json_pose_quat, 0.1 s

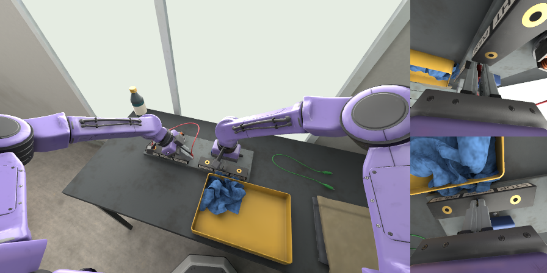R 496 -46 773, 0 0 -100, 22 97 0, 3. L 528 101 779, 2 -60 -80, 100 3 0, 11. Base. Camera 126 5 1372, 65 4 -76, 7 -100 0
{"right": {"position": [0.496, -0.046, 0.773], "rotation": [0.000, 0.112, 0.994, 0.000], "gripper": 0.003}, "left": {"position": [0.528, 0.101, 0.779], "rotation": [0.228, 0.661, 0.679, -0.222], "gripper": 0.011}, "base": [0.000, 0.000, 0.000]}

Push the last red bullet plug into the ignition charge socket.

{"right": {"position": [0.497, -0.046, 0.772], "gripper": 0.020}, "left": {"position": [0.529, 0.100, 0.778], "rotation": [0.227, 0.661, 0.680, -0.222], "gripper": 0.000}}
